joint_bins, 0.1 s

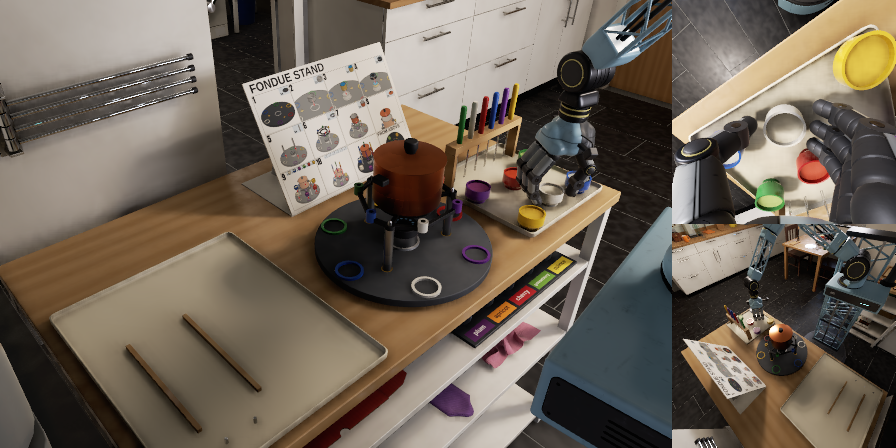R joints 78 56 33 102 -47 36 -68, 458 -529 40, 2 2 -100, 64 77 3, 72, tips 0 -49 176, 30 46 178, 0 46 178, -30 46 178. Torso joints 643. Camera 71 637 727, 55 -61 -57, -74 -67 0

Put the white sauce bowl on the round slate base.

128 128 128 128 128 128 127 88 128 131 128 128 125 128 128 125 128 128 125 128 128
